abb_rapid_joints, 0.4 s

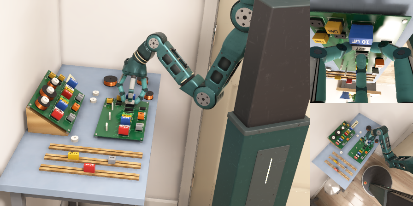R joints -39 11 118 16 -93 -164, 316 299 50, -31 23 -92, -79 -61 11, 23, tips 0 -28 152, 22 13 152, -4 3 144. Torso joints 678. Base. Camera -1089 795 949, 79 -33 -52, -35 -93 7
MoveAbsJ [-39.1,10.8,118.4,15.5,-93.1,-163.8], vmax, fine, tool0;
g_MoveTo 22.6;
Set_thumb [0.0,-28.0,152.1];
Set_index [22.3,12.9,151.8];
Set_middle [-4.4,2.6,143.8];
Set_torso [677.6];
Set_base [0.0,0.0,0.0];

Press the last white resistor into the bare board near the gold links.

MoveAbsJ [-39.1,9.9,116.8,15.5,-90.7,-164.5], vmax, fine, tool0;
g_MoveTo 7.9;
Set_thumb [0.0,-12.4,145.8];
Set_index [2.5,2.0,141.9];
Set_middle [-3.8,3.0,143.6];
